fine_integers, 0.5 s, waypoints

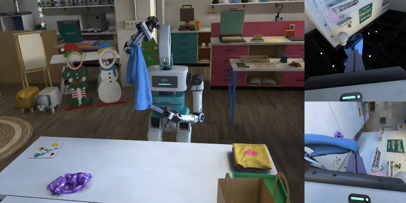R 490 -133 1431, 81 -35 -47, 34 -36 87, 4. L 482 -38 1009, 55 -62 56, 74 67 1, 3. Base. Camera 2229 408 1725, -91 -22 -35, -22 97 -4
49001,-13269,143055,19156,10062,8204,360,48225,-3806,100862,4198,9094,-7650,299,0,0,0

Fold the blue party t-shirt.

48601,-15072,141791,19059,10803,8531,47,46940,-5326,103762,5973,7370,-6494,436,-6,0,-3
